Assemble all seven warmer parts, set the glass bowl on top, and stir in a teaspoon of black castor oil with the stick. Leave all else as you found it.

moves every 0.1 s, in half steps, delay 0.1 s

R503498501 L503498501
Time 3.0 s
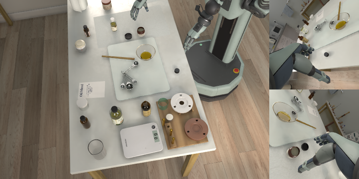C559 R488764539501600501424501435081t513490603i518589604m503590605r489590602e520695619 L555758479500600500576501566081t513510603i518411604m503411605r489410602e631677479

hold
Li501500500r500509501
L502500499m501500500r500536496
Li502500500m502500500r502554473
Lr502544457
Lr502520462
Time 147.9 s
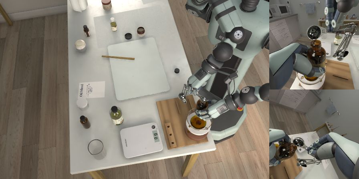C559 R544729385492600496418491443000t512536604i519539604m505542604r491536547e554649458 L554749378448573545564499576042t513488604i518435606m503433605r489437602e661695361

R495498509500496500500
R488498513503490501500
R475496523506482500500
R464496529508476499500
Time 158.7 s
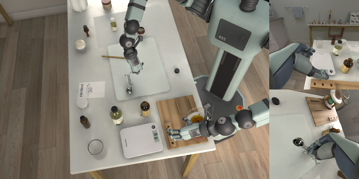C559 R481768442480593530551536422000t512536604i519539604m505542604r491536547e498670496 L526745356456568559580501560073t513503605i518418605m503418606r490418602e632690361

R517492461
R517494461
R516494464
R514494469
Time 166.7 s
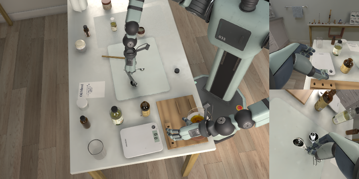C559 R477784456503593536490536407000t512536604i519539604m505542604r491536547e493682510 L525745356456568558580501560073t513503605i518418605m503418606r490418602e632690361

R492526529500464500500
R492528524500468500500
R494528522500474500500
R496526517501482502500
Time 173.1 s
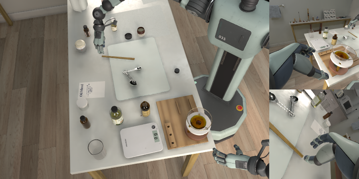C559 R432782492500600501485501401034t512516604i520563605m505562605r492534555e493696528 L572750332485568571598500521073t513503605i518418605m503418606r490418602e647699359

R504514500t500505500i500495500m500495500
R504532499
R502544499t500502500i500498500m500498500
R503548501t501507498i500496499m500497499
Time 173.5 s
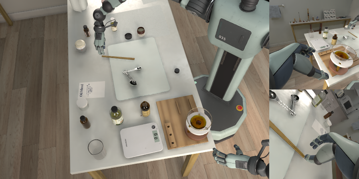C559 R432787492500600501485501401026t513520604i519559605m505558605r492534555e492700527 L572750332485568571598500521073t513503605i518418605m503418606r490418602e647699359

R504546500t500501500i500499500m500499500
R504534500t500503500i500498500m500499500
R503522501t501510498i500495499m500495499r500501498
Rt500499500i501500500m500500501r500501500
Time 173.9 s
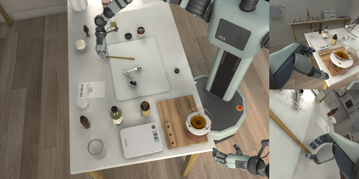C559 R432796492500600501485501401021t513524604i520557605m505557605r492534555e491706526 L572750332485568571598500521073t513503605i518418605m503418606r490418602e647699359

Rm500501501r500500501
Ri500502501
hold
R504498500
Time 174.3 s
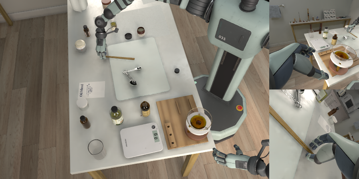C559 R432797492500600501485501401022t513523604i520557605m505557605r492534556e491707526 L572750332485568571598500521073t513503605i518418605m503418606r490418602e647699359

R504500500
R503504501
R503506501
R503506501
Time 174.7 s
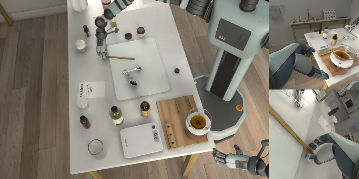C559 R432798492500600501485501401022t513522604i520556606m505557606r492534556e491708525 L572750332485568571598500521073t513503605i518418605m503418606r490418602e647699359

R504504499
R504496500i500501500
hold
hold
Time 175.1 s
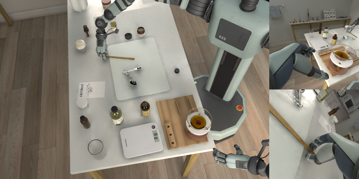C559 R433798492500600500485500401022t513522604i520556605m505557605r492534556e491708525 L572750332485568571598500521073t513503605i518418605m503418606r490418602e647699359

R503498501
hold
hold
Ri500498500m500498500
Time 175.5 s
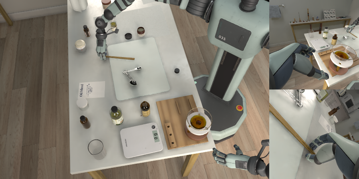C559 R432798492500600501485501401022t513522604i520557605m505557606r492534556e491708525 L572750332485568571598500521073t513503605i518418605m503418606r490418602e647699359

Rt500504501i500495500m500494500
Ri500495500
Rt500504500i500494500m500494500
Rt500506500i500494500m500494500
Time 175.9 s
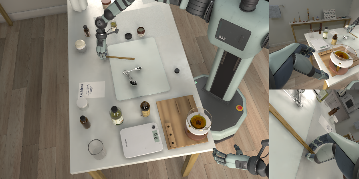C559 R432798492500600501485501401015t513525605i520552606m505552606r492534556e491708525 L572750332485568571598500521073t513503605i518418605m503418606r490418602e647699359

Rt500506500i500494500m500494500
Ri500494500m500494500
Rt500502499m500498499
Rt500507498i499497499m499497498r500500499
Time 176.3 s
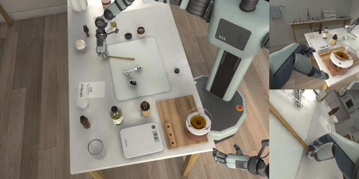C559 R432798492500600501485501401007t513527605i520547606m506546606r492534556e491708525 L572750332485568571598500521073t513503605i518418605m503418606r490418602e647699359

Rt501513496i499496498m499495497r500500497
Rt501516495i498495497m499494497
Ri499494497
Ri499492497m500493497r500500498
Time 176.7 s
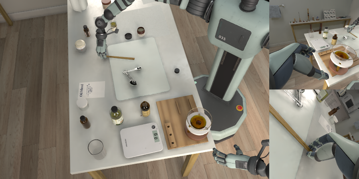C559 R432798492500600501485501401005t513529605i520547606m505546606r492534553e491708525 L572750332485568571598500521073t513503605i518418605m503418606r490418602e647699359

Rr500500498
Rr500500498
hold
Rm499492496r500500498
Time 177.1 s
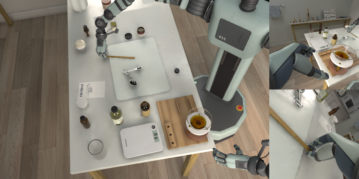C559 R432798492500600501485501401005t513529605i521546606m506546606r492534551e491708525 L572750332485568571598500521073t513503605i518418605m503418606r490418602e647699359

R502496499
R502486499
R505474496498500501500t502515495r500501498
R512454482498498505500
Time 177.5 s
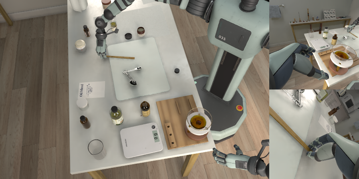C559 R432797491500600501485501401005t513529605i521546605m505546606r492534549e491706526 L572750332485568571598500521073t513503605i518418605m503418606r490418602e647699359

R520440469497494508500e508440499
R532426449493488516500e512422493
R542424432490486519500m500493497r500501499e517422495
R548424425491486521500e520420486
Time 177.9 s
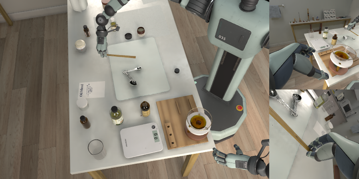C559 R436785483492600496491496401005t513529605i521546606m505546606r492535548e494691526 L572750332485568571598500521073t513503605i518418605m503418606r490418602e647699359

R548424425492484523500e518418465
R550424425490484523500e517418446
R552426424489484521500e519422434
R555428427490484519500e524428435
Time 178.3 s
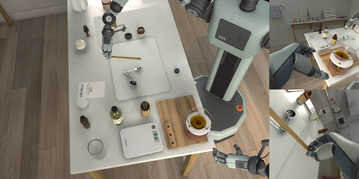C559 R446769466477596488503488401005t513529605i521546605m506546606r492536547e498674516 L572750332485568572598500521073t513503605i518418605m503418606r490418602e647699359

R556428429491484521500e531434436
R558428428489484521500e536442449
R560430427489484521500e539446451
R562432428489484521500e540450450
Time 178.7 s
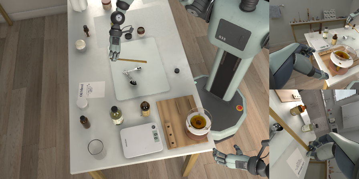C559 R457754450464591478516483403005t513529605i521546605m506546606r492536547e506660505 L572750332485568572598500521073t513503605i518418605m503418606r490418602e647699359

R562436428489484521500
R566440427489484521500
R568442428490482523500e551462448
R571446429492484523500e552466441
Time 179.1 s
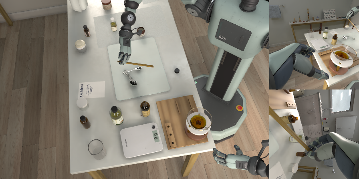C559 R469741434454582467530479407005t513529605i521546605m506546606r492536547e516651496 L572750332485568572598500521073t513503605i518418605m503418606r490418602e647699359

R575450428491484521500t503515495i497493497e548472453
R577454427489484521500
R577458429490482523500
R579462428490484523500
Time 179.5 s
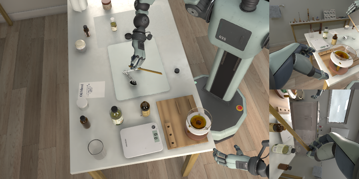C559 R484730418446571456544480413005t514529605i519546605m506546606r492536547e527645488 L572750332485568572598500521073t513503605i518418605m503418606r490418602e647699359

R581466427489484521500
R584468429489484521500
R583470431489482521500
R585472432488482524500
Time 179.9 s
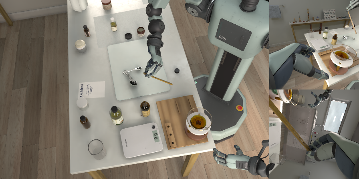C559 R501723402441558444557482420005t514529605i519546605m506546606r492536547e538643479 L572750332485568572598500521073t513503605i518418605m503418606r490418602e647699359

R587474432490484523500
R588476433490484523500
R590476433489482521500e557506465
R589480435489482521500e532506479
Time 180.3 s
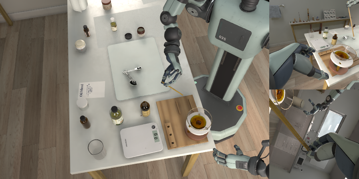C559 R519717387440544433569487429005t514529605i519546605m506546606r492536547e551643471 L572750332485568572598500521073t513503605i518418605m503418606r490418602e647699359

R589480437488482524500e512504487
R590482439488482524500e498506484
R589488442490484523500e487510477
R577506450491486521500t500515495e475520465
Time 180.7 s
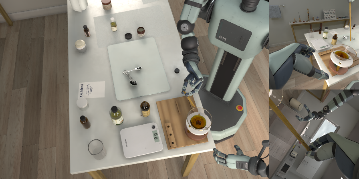C559 R538713373443528423579495439005t514529605i519546605m506545606r492536547e553644468 L572750332485568572598500521073t513503605i518418605m503418606r490418602e647699359

R558528462493488516500e462530453
R532548479495494509500e455536447
R512556493e464536447
R503546501
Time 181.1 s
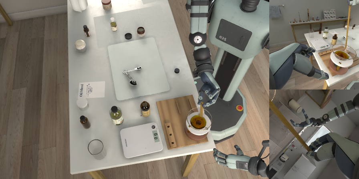C559 R549720365446519418583500445005t513529605i519546605m506546606r492536547e545650458 L572750332485568572598500521073t513503605i518418605m503418606r490418602e647699359

R501532504500498500500
R502514506
R500504504
hold
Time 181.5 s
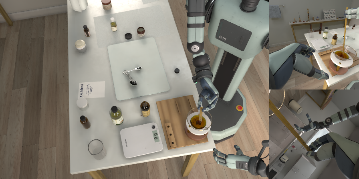C559 R549726365446519418584500445005t513529605i519546605m506546606r492536547e544653454 L572750332485568572598500521073t513503605i518418605m503418606r490418602e647699359

hold
hold
hold
R500498504
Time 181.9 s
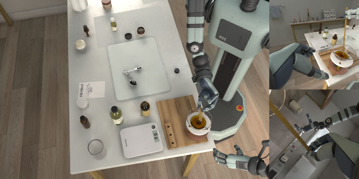C559 R549726365446519418584500445005t513529605i519546605m506546606r492536547e544653454 L572750332485568572598500521073t513503605i518418605m503418606r490418602e647699359

R498500505i499493498
hold
R498498505
R500498504
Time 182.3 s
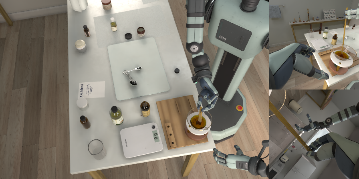C559 R549726365446519418584500445005t513529605i520546606m506546606r492536547e544653455 L572750332485568572598500521073t513503605i518418605m503418606r490418602e647699359

hold
R501500502
R502506499
R502512495
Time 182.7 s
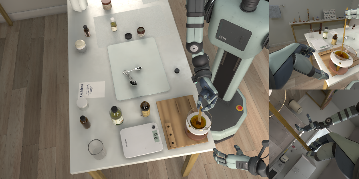C559 R549726365446519418584500445005t513529605i520546606m506546606r492536547e544653454 L572750332485568572598500521073t513503605i518418605m503418606r490418602e647699359

R505520491e493520477
R505524491e480524478
R503520492e474524482
R504512500e479516489
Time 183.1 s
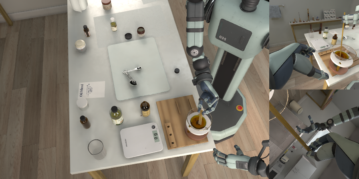C559 R550731363446519418584500445005t513529605i520546606m506546606r492536547e541657450 L572751332485568572598500521073t513503605i518418605m503418606r490418602e647699359

R515504518e493504498
R517500532
R505498539
R486498536
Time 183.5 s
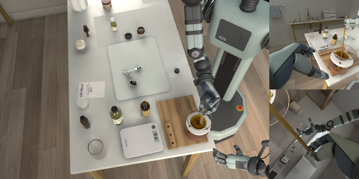C559 R552732367446519418584500445005t513529605i520546606m506546606r492536547e540657451 L572750332485568572598500521073t513503605i518418605m503418606r490418602e647699359

R468498523
R462498506
R467500487
R479500474
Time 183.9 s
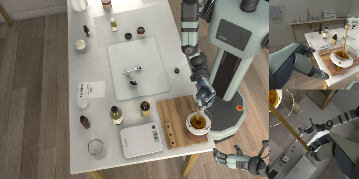C559 R546732370446519418584500445005t513529605i520546606m506546606r492536547e537657452 L572750332485568572598500521073t513503605i518418605m503418606r490418602e647699359

R498498468
R515498473
R530498484
R536498499
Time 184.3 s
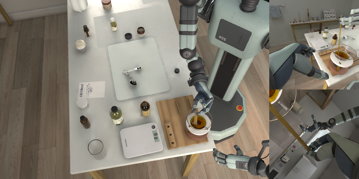C559 R546732363446519418584500445005t513529605i520546606m506546606r492536547e539658450 L572750332485568572598500521073t513503605i518418605m503418606r490418602e647699359

R533498517
R519500533
R503498540
R483498534
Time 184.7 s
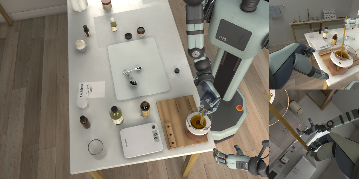C559 R552732367446519418584500445005t513529605i520546606m506546606r492536547e542656451 L572750332485568572598500521073t513503605i518418605m503418606r490418602e647699359

R470498522e478502504
R464498508
R465500488
R479500474
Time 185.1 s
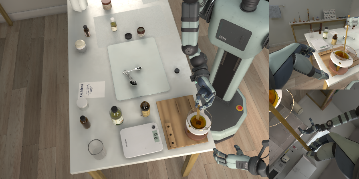C559 R546732370446519418584500445005t513529605i520546606m506546606r492536547e538657452 L572750332485568572598500521073t513503605i518418605m503418606r490418602e647699359

R498498467
R516498470
R530498484
R535498501
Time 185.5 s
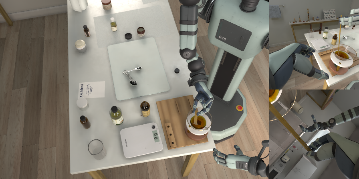C559 R547732363446519418584500445005t513529605i520546606m506546606r492536547e540658450 L572750332485568572598500521073t513503605i518418605m503418606r490418602e647699359

R531498518
R521500532
R505498539
R484498536
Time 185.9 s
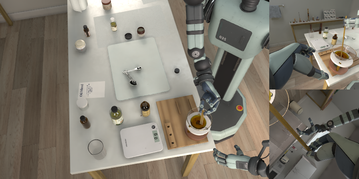C559 R552732367446519418584500445005t513529605i520546606m506546606r492536547e542656451 L572750332485568572598500521073t513503605i518418605m503418606r490418602e647699359

R468498523
R464498506
R467500487
R479500474
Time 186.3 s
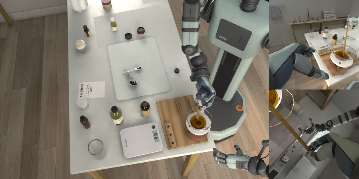C559 R546732370446519418584500445005t513529605i520546606m506546606r492536547e539657451 L572750332485568572598500521073t513503605i518418605m503418606r490418602e647699359

R497498469
R515498473e506508489
R530498484e510506492
R536498499
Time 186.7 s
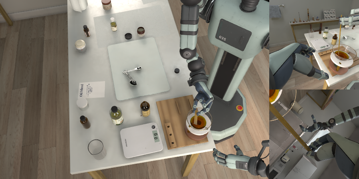C559 R547732363446519418584500445005t513529605i520546606m506546606r492536547e540658450 L572750332485568572598500521073t513503605i518418605m503418606r490418602e647699359

R533498517
R521498532
R503498540
R490498534
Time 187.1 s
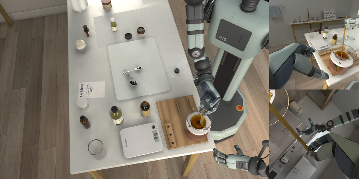C559 R552732367446519418584500445005t513529605i520546606m506546606r492536547e542656451 L572750332485568572598500521073t513503605i518418605m503418606r490418602e647699359

R491498521
R497500508
hold
hold
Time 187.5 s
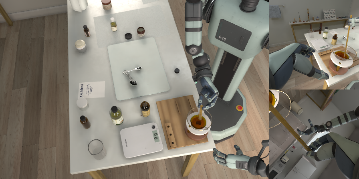C559 R551732370446519418584500445005t513529605i520546606m506546606r492536547e542656452 L572750332485568572598500521073t513503605i518418605m503418606r490418602e647699359

hold
hold
R483498505
R467498504
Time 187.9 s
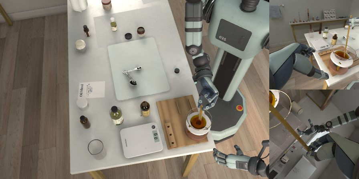C559 R551732370446519418584500445005t513529605i520546606m506546606r492536547e541656452 L572750332485568572598500521073t513503605i518418605m503418606r490418602e647699359

R465498492
R472498479
R490500469
R509500468
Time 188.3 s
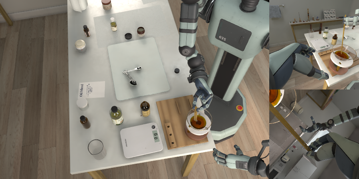C559 R544732367446519418584500445005t513529605i520546606m506546606r492536547e539658451 L572750332485568572598500521073t513503605i518418605m503418606r490418602e647699359

R528498478
R536498494
R534498515
R524498529
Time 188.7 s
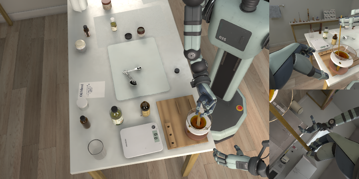C559 R550732363446519418584500445005t513529605i520546606m506546606r492536547e543657450 L572750332485568572598500521073t513503605i518418605m503418606r490418602e647699359

R506498538
R491498538
R474498527e481500505
R464500512
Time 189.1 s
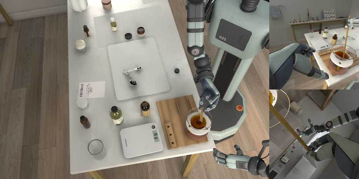C559 R551731370446519418584500445005t513529605i520546606m506546606r492536547e542656452 L572750332485568572598500521073t513503605i518418605m503418606r490418602e647699359

R465500492
R472498479
R492498469
R509498468
